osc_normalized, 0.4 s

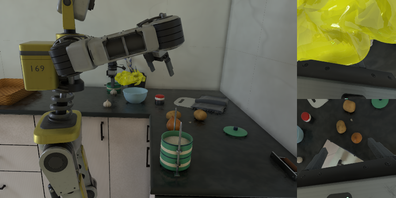R 421 31 294, 44 23 -87, 47 -88 0, 110. L 262 721 55, 0 0 -100, -25 -97 0, 26. Base. Camera 115 -920 478, 24 92 -31, 97 -24 3

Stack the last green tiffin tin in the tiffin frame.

[0.000, 0.000, 0.000, 0.000, 0.000, 0.000, -1.00, -0.003, 0.000, -0.010, 0.000, 0.000, 0.000, 0.53, 0.000, 0.000, 0.000]
